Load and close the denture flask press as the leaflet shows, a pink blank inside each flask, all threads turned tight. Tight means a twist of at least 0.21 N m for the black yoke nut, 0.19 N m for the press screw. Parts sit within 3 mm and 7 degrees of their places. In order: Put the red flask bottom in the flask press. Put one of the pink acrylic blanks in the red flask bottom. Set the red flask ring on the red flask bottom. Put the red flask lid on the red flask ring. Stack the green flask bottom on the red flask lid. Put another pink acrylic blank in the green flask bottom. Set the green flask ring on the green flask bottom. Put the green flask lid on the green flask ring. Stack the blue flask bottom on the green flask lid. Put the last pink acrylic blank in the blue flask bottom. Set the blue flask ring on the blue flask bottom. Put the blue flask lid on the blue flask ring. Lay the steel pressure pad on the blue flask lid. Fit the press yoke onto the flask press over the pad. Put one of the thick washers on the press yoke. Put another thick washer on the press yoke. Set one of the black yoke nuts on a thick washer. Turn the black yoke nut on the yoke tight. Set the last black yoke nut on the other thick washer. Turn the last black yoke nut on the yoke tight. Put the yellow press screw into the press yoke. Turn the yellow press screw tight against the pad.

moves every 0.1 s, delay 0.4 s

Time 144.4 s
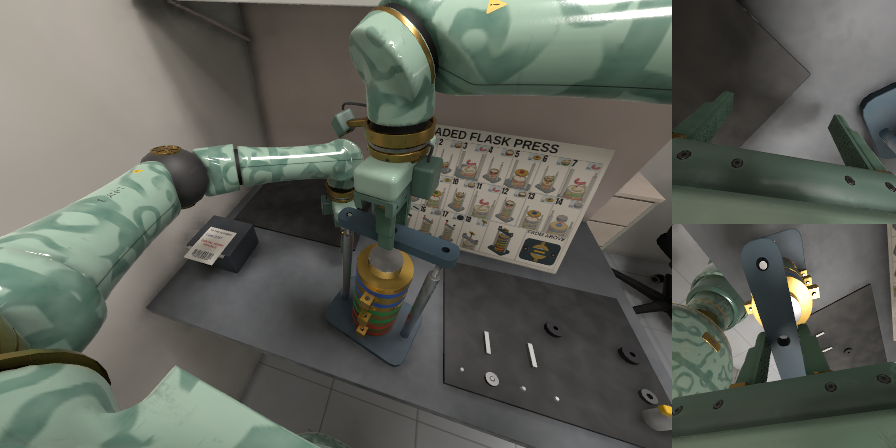C544 R515565311510599493558500581032e572506277 L500621362499600500518500402110e435556332

R500498499500499500500
R500497500500498501500
R500497500501498501500
R500497499501498500500
R500498499
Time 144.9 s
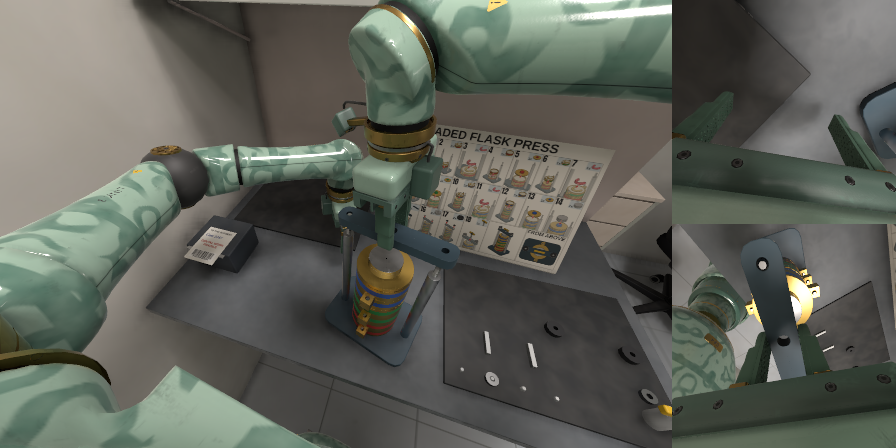C544 R515565311510599493559500581032e572506277 L500621362499600500518500402110e435556332

hold
hold
hold
hold
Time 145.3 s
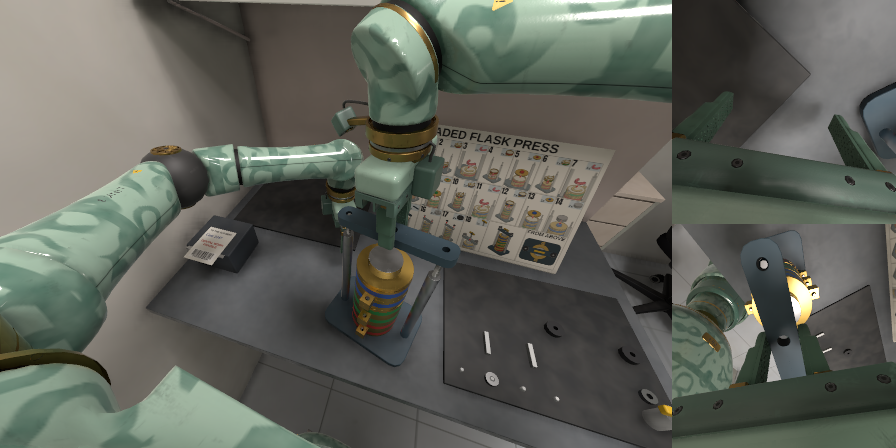C544 R515565311509599494557500582032e572506276 L500621362499600500518500402110e435556332

R500498500500499500500
R500498500501499501500
R500499499501500502500
R500500499502500504500
R500501499503500504500
R500502499503500505500
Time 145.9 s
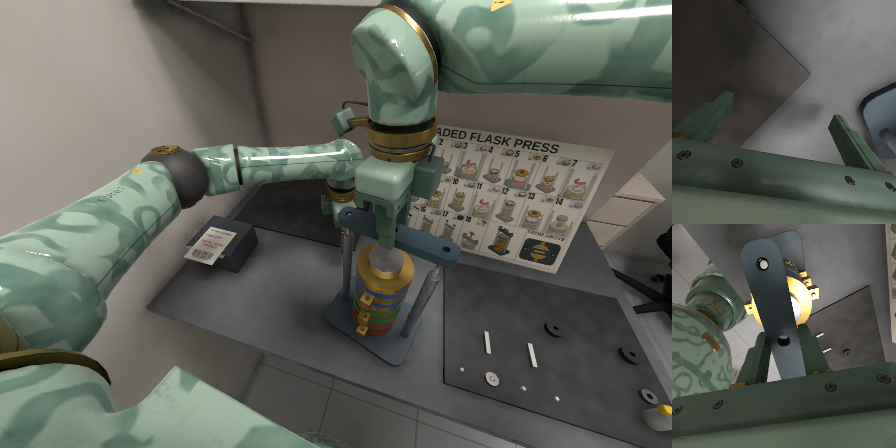C544 R515566312509599494556500583032e573506276 L500621362499600500519500402110e435556332

R499503499503500505500
R500505499502500503500
R500508499
R500510499
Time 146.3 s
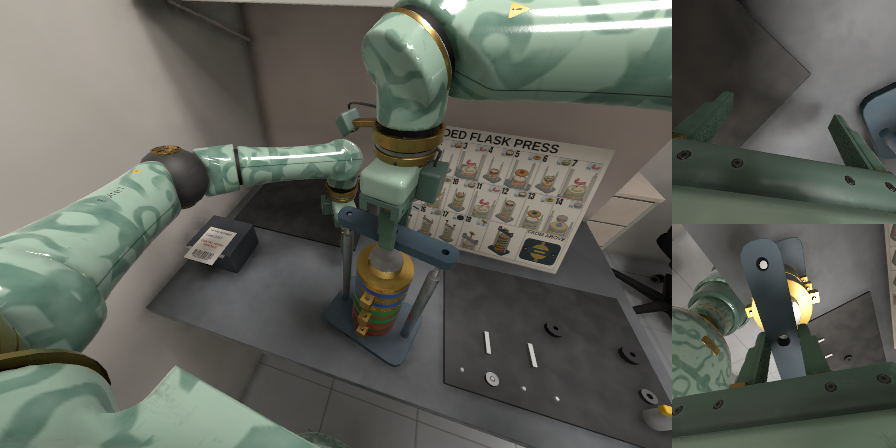C544 R515567312504600498556500583032e577509276 L500621362499600500519500402110e435556332

R499510499
R500508499
R500506499
hold
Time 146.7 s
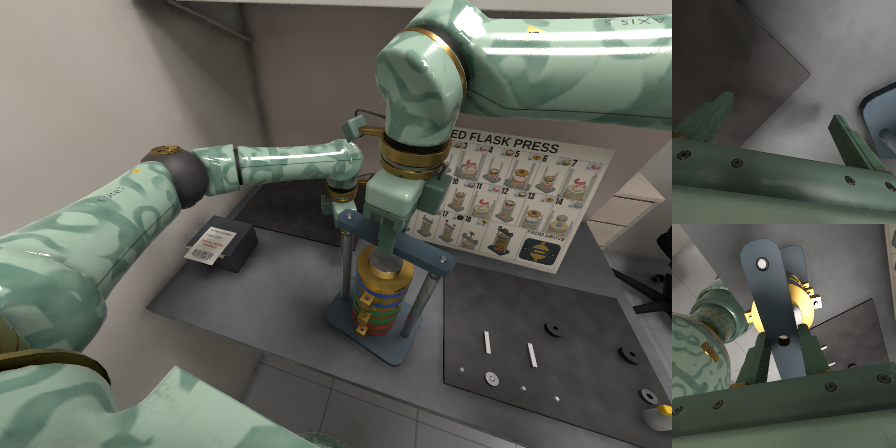C544 R515570312500600500556500583032e579512276 L500621362499600500519500402110e435556332

R500499499
hold
hold
R500501499500500500512
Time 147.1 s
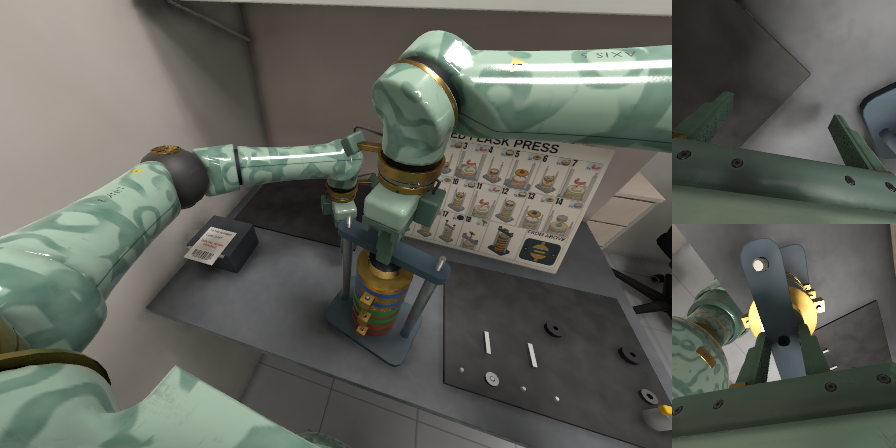C544 R515574312500600500556500583032e579514277 L500621362499600500519500402110e435556332

hold
R500500499
hold
R500493499
R501482500
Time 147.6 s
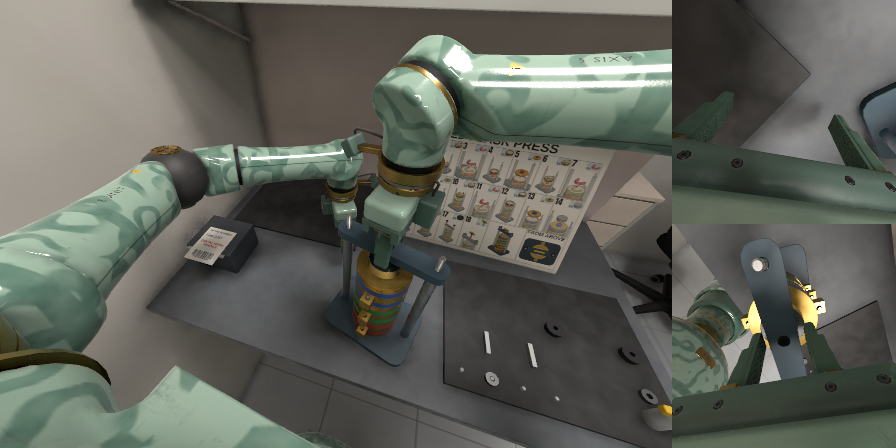C544 R515575312500600500556500583044e580514277 L500621362499600500519500402110e435556332

R508479503500502500500
R518486508500505500500
R531497512500509500500
R543504513500512500500
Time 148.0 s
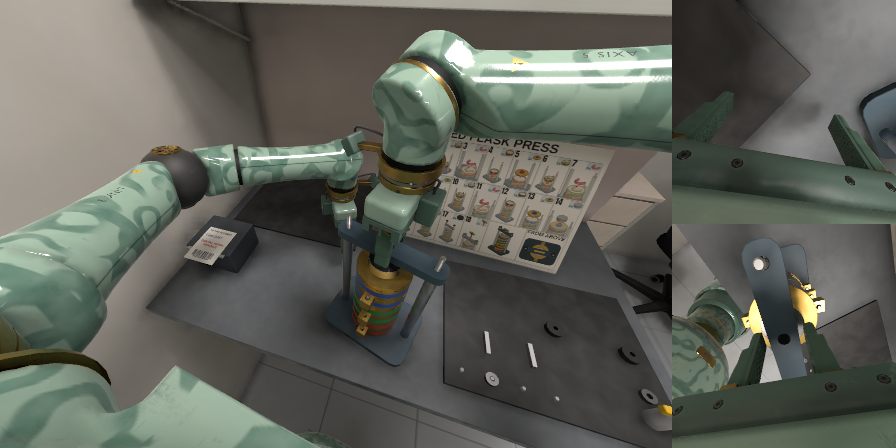C544 R516571312500600500556500583044e579512276 L500621362499600500518500402110e435556332

R550510507500514500500
R551516497500515500500
R549520488500514500500
R548521482500514500500
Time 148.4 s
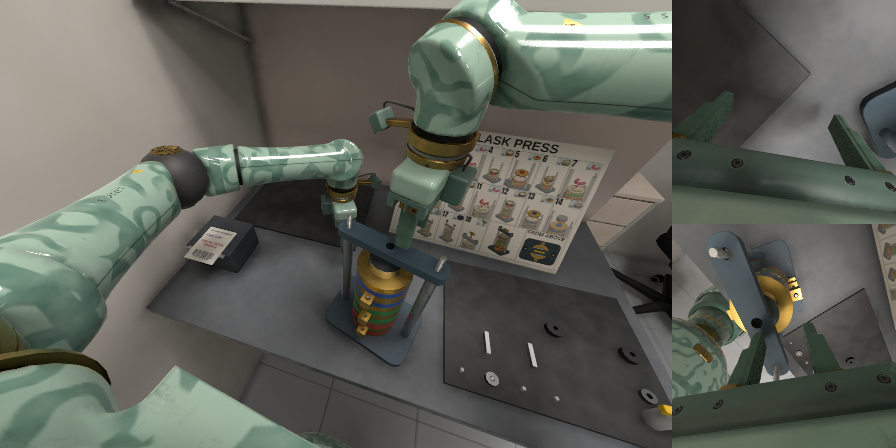C544 R528569316500600500566500575044e587511273 L500621362499600500519500402110e435556332

R548522481500514499500
R548522480500515499500
R547521481500514500500
R546522480500514500500
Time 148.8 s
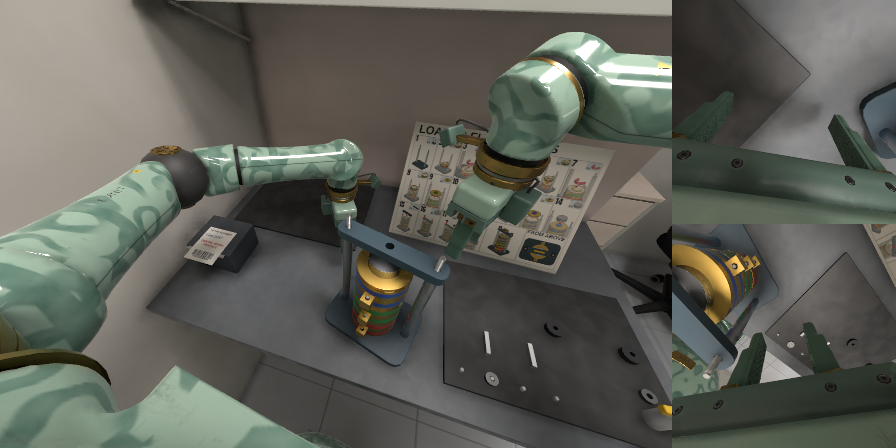C544 R549577313499600500580501560044e603516263 L500621362499600500518500402110e435556332

R546522479500514500500
R546522479500514500500
R546522478499515500492
R545521478499515499500
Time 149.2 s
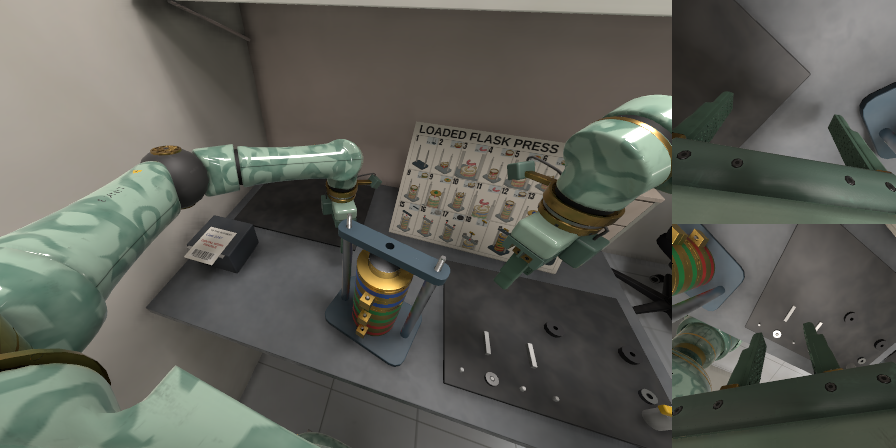C544 R570586305500600500591500541044e616522249 L500621362499600500519500402110e435556332

R545521478500514499500
R545522476500514500500
R545522476500514500500
R545522476500514499500
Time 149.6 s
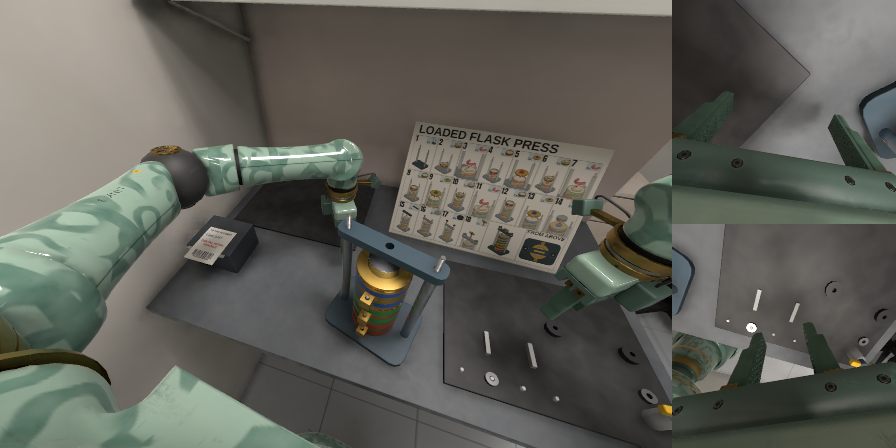C544 R590596296500600500598500520036e625529233 L500621362499600500519500402110e435556332

R544521476500514499500
R544522476500515500500
R542521478500514500500
R537519480500512499500
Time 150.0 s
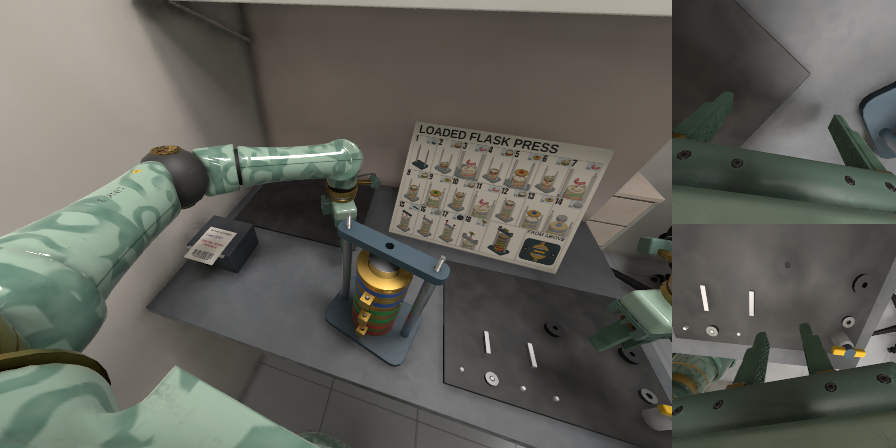C544 R610606286500600500600500499036e629535218 L500621362499600500518500402110e435556332

R527519485500508499500
R515520492500504499500
R505517497500502500500
hold
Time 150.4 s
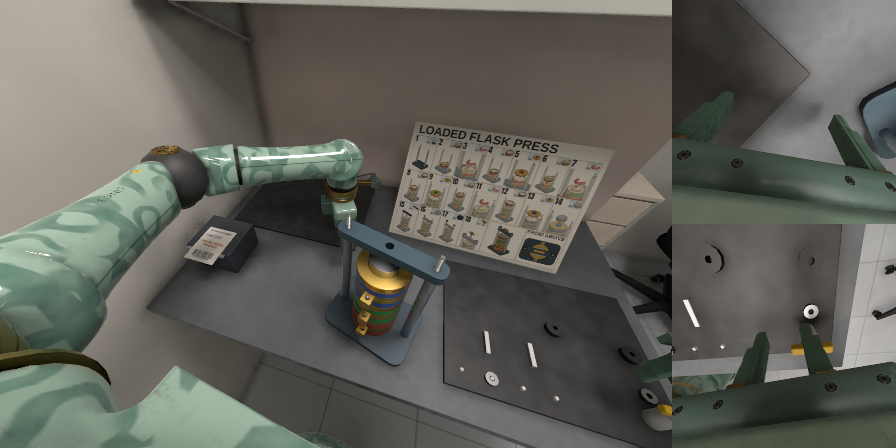C544 R627615277499600500598501479036e630539207 L500621362499600500519500402110e435556332

hold
R499499500
hold
hold
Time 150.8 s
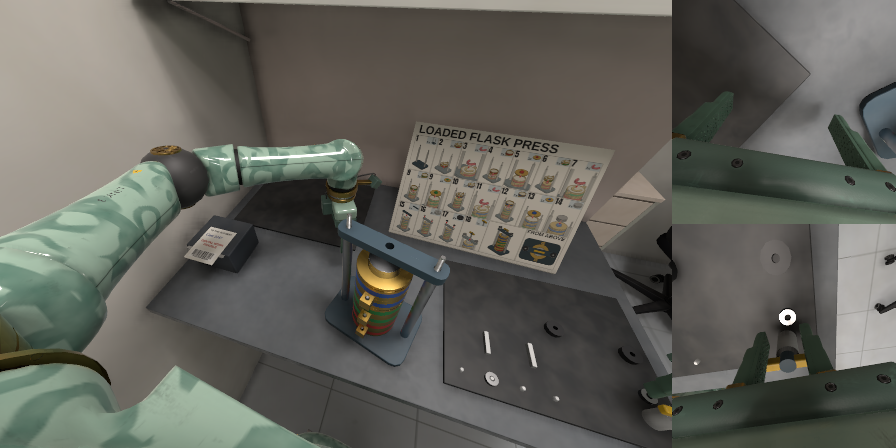C544 R632622275499600500597501475036e630541206 L500621362499600500519500402110e435556332

hold
R499499500
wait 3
R503507502
R507515503
R506518502500500499500
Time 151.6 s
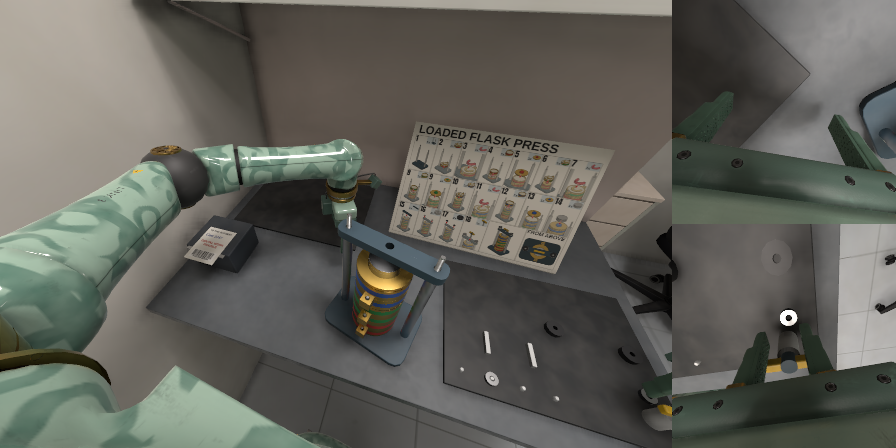C544 R631621275500600500597500475036e630541206 L500621362499600500518500402110e435556332

R503516501
R500513500
R500509500
R500504500
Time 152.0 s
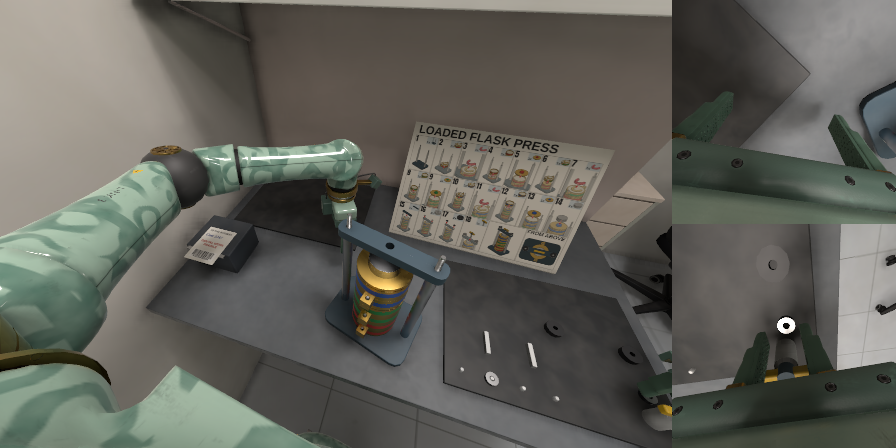C544 R633627276500600500597500475036e630543209 L500621362499600500518500402110e435556332

hold
hold
R500500499500500500464
hold
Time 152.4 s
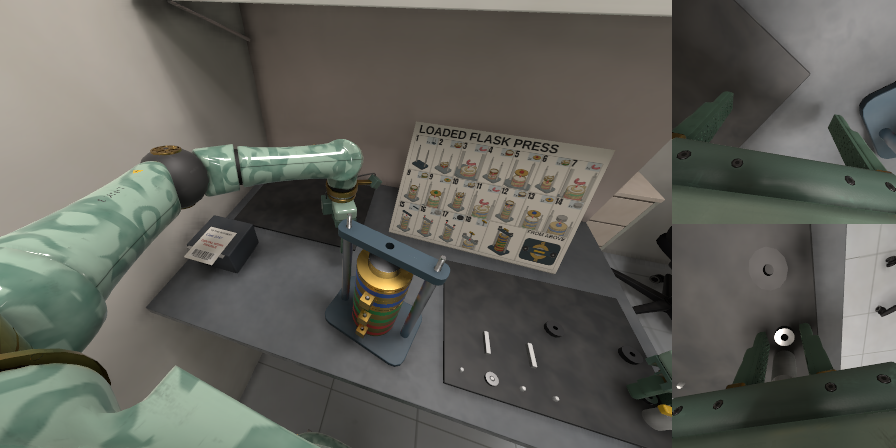C544 R634631276500600500597500475036e630544210 L500621362499600500518500402110e435556332

hold
hold
hold
hold
R499485500
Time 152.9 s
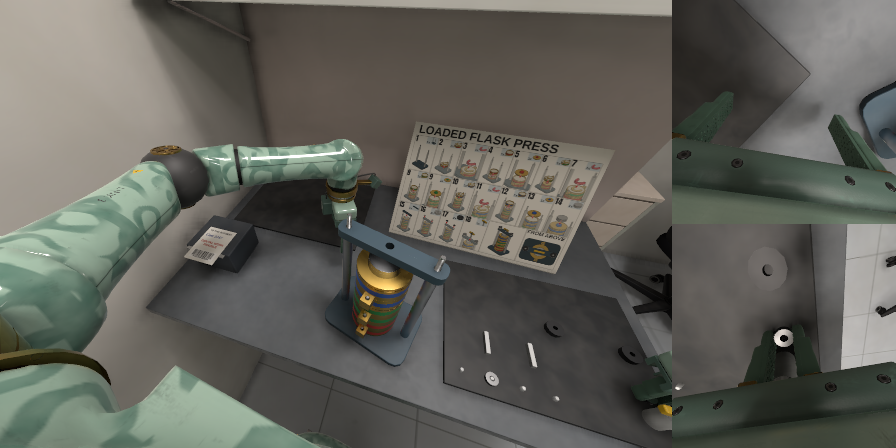C544 R634631276500600500597500475020e630544210 L500621362499600500519500402110e435556332

R497472501
R488467505500501500500
R477469509500502501500e500488505
R467471514500504501500
R460472517500505500500
R457473518499505500500
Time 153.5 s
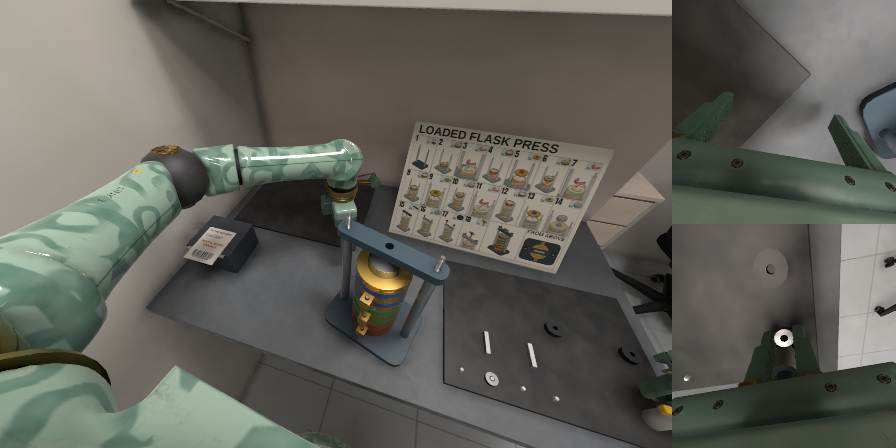C544 R633624276501600500597500475020e630541208 L500621362499600500519500402110e435556332

R456473519499504500500
R456473519500504500500
R456473519500505500500
R457473519500505501500
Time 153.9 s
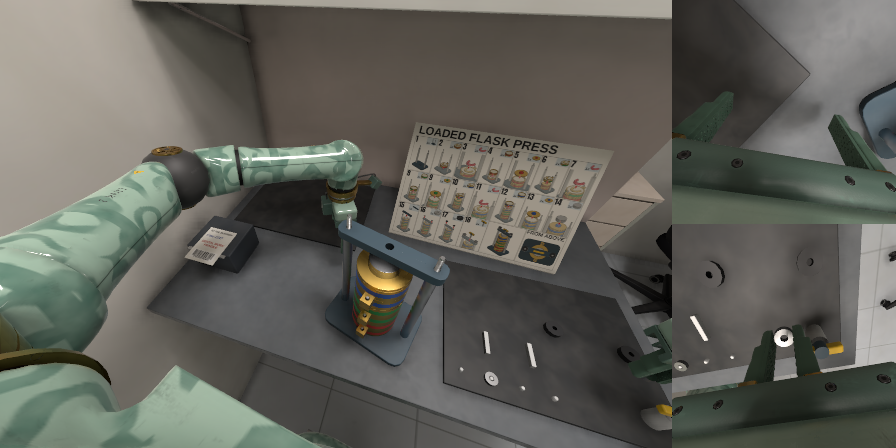C544 R618612283500600500595500469020e630537214 L500622362499600500519500402110e435556332

R457473519500504501500e491486532
R456474518500504500500e488483534
R456474517500505500500
R456474517501505500500
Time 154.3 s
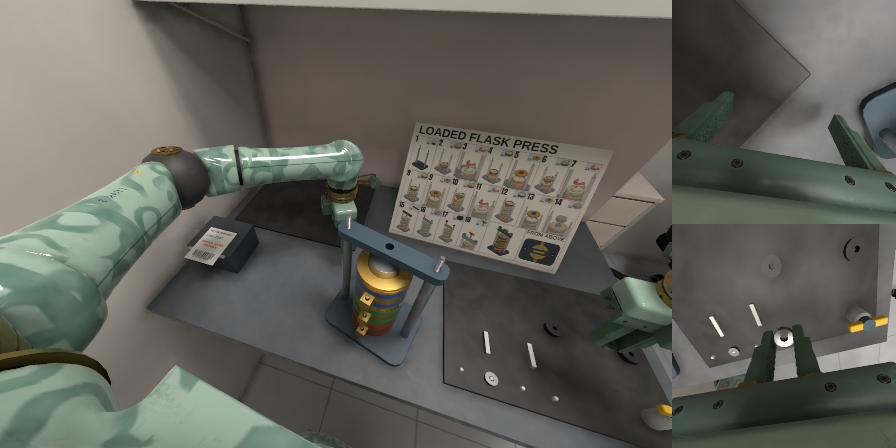C544 R599600291501600500593499463020e627533227 L500622362499600500519500402110e435556332

R455475517500505500500
R455476517500504500500
R454477516500504501500
R453477515501505501500
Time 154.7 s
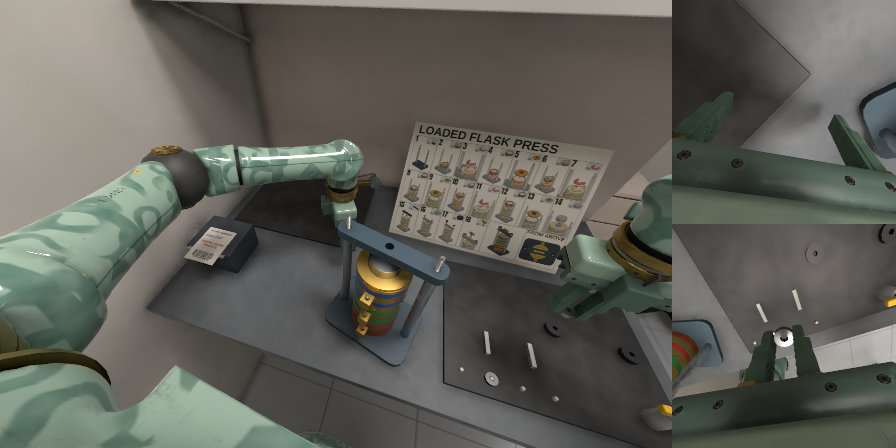C544 R580589299500600500590500456020e622527241 L500622362499600500518500402110e435556332

R452477515501505500500
R452478514501505500500
R452480514500505500500
R452480513500504500500
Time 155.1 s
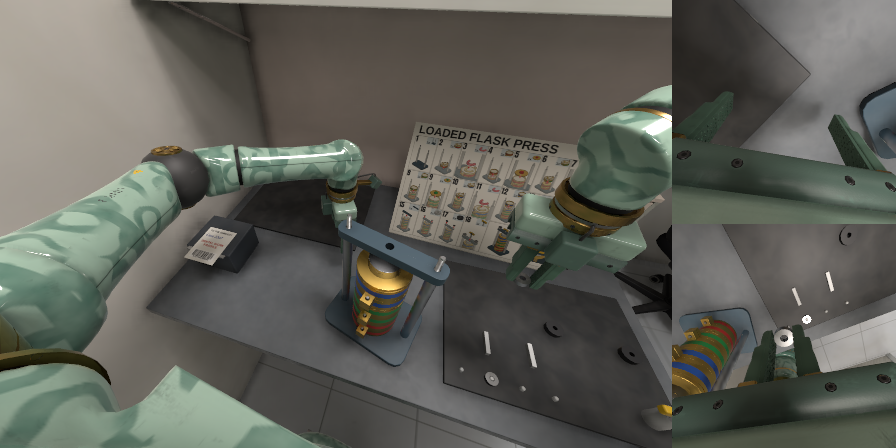C544 R560579306500600500587500451020e611521256 L500622362499600500519500402110e435556332

R451480513501504500500
R451480513501505500500
R451480513501505501500
R451479513501505501500
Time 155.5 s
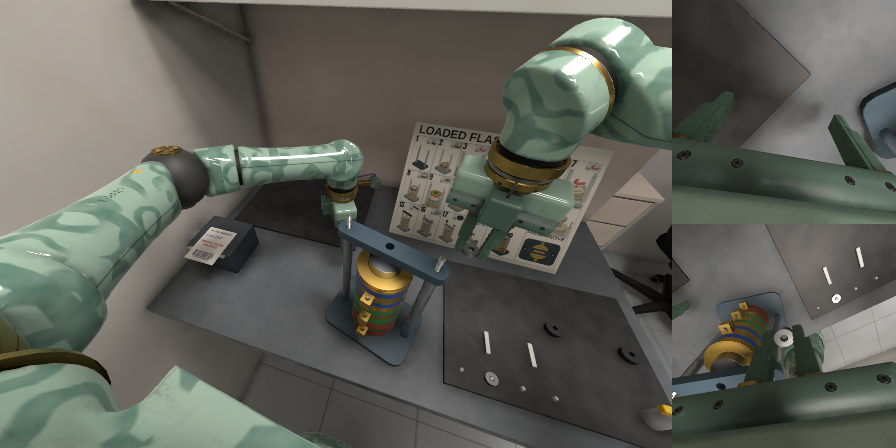C544 R540570312500600499583499444020e595516269 L500622362499600500519500402110e435556332

R452480512501504500500
R458483511501504500500
R465487509501503500500
R479496505501502501500
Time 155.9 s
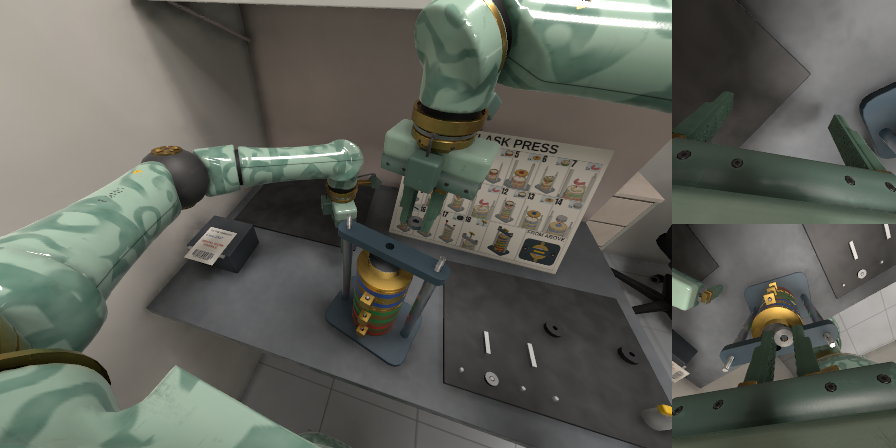C544 R519561317500600500579500439020e576511277 L500622362499600500519500402110e435556332

R490505502
R497506501
hold
hold
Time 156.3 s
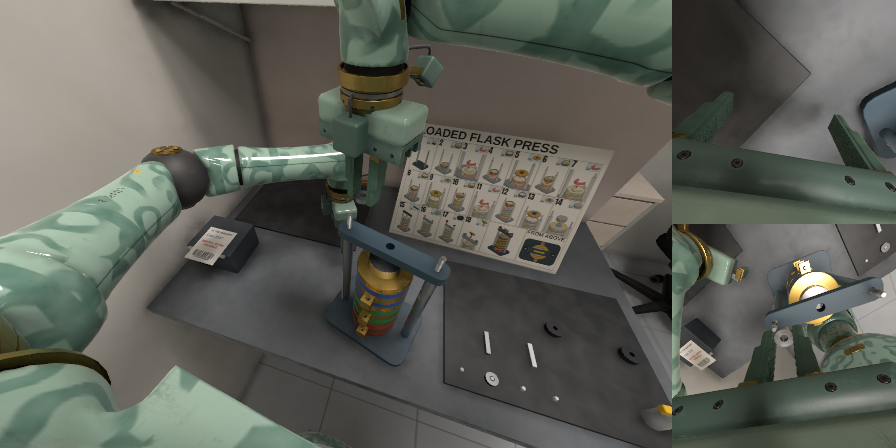C544 R502555321501600500576499435020e561508280 L500622362499600500519500402110e435556332

hold
hold
hold
R501500499
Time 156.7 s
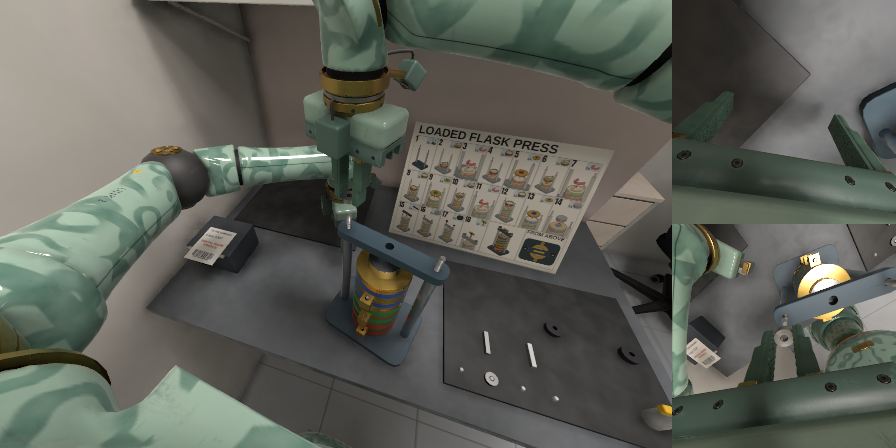C544 R500557322500600501576501434020e560509280 L500622362499600500518500402110e435556332

hold
hold
hold
R500508499
R500516499499500499500
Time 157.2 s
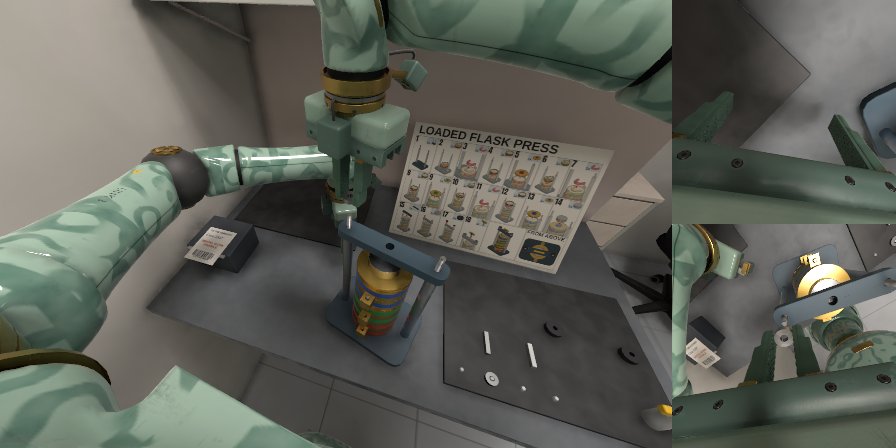C544 R501557322500600501576501434020e561509280 L500622362499600500519500402110e435556332

R500517499
R499512500
R500510499
R500509499
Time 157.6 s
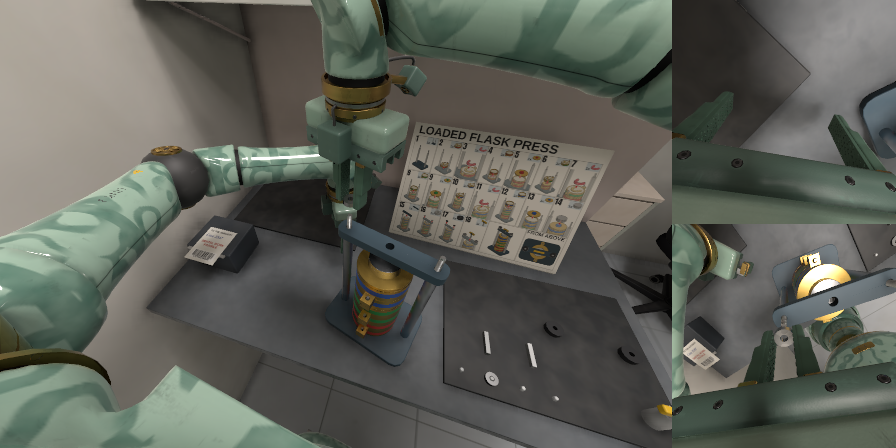C544 R501560322500600500575500434020e561511281 L500622362499600500519500402110e435556332

R500512499
R500515499
R500514499
R500511499
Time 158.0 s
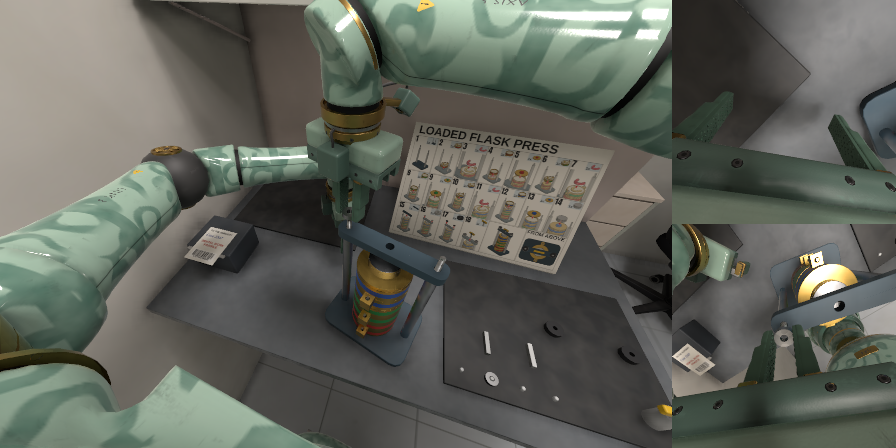C544 R501565322501600500575499434020e561514282 L500622362499600500518500402110e435556332

R500506499
hold
hold
R500501499
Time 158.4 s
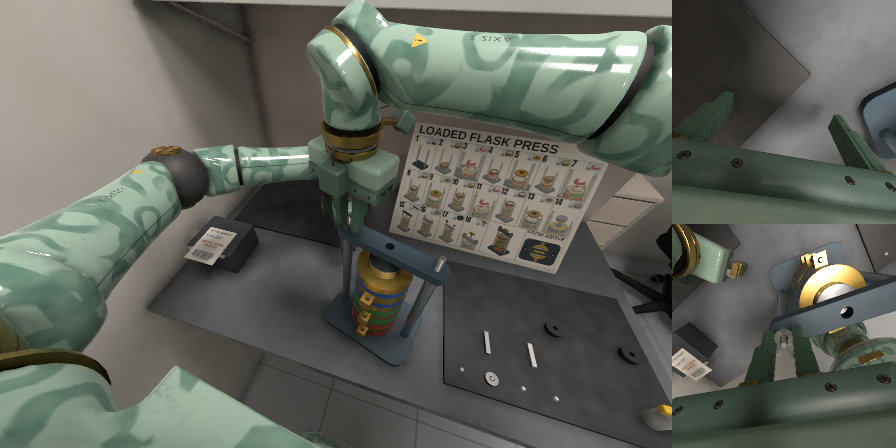C544 R501571322500600500575499434020e562517283 L500622362499600500519500402110e435556332

R500500499500500500512
hold
hold
hold
R500496500
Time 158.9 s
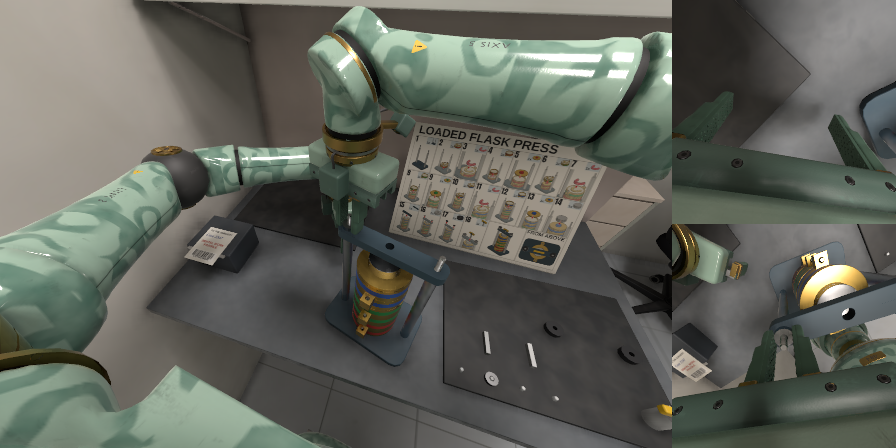C544 R501571322500600500575500434020e562518283 L500622362499600500519500402110e435556332

R500485500
R500474499
R505470497
R512474496
